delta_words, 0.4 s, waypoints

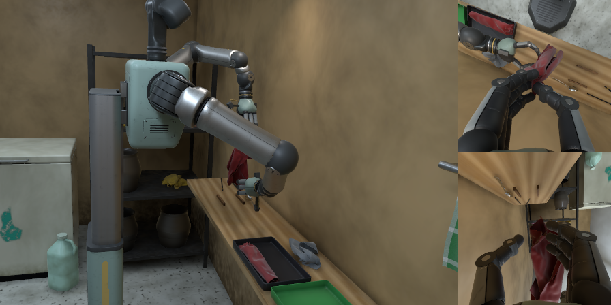R 109 515 1581, -28 31 91, -95 0 -30, 37, tips 0 -28 145, 23 27 146, 0 27 147, -23 27 146. L 89 294 1623, 7 98 -20, -53 21 82, 0, tips 0 5 143, 23 -3 145, 0 -11 147, -23 -4 145. Base. Camera 691, 1 23 97, 100 -6 0

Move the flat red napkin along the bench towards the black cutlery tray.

R left 4 down 1 away 9 tipaway 0 close 1t500500500i500498500m500499500r500498500 L right 0t500495498i500500500m500508497r500499500 B500500500
